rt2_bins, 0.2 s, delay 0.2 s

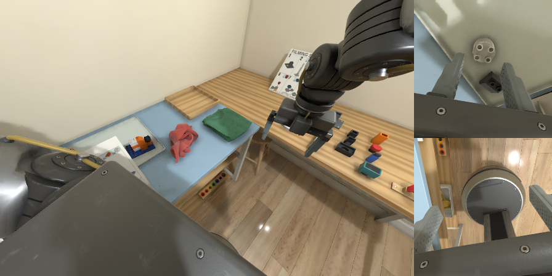R 456 -12 263, 0 0 -100, 0 -100 0, 110. L -113 699 64, 0 0 -100, 54 -84 0, 46. Base. Camera 117 43 570, 57 36 -74, 54 -84 0

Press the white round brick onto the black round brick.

0 128 128 128 128 128 128 0 129 128 119 128 128 128 147 128 128 128
